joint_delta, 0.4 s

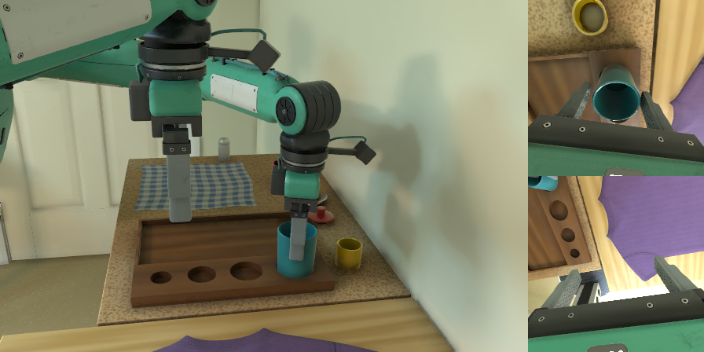R joints 129 69 -110 119 -70 98 -131, 457 -355 239, 0 0 -100, 0 -100 0, 110. L joints 87 -17 -86 46 86 -92 48, 634 -207 74, -2 0 -100, -25 -97 0, 74. Torso joints 516. Base. Camera 456 -858 462, 17 90 -39, 98 -17 3

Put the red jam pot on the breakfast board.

R500499500500500499501500 L538552531561518455496500 B500500500
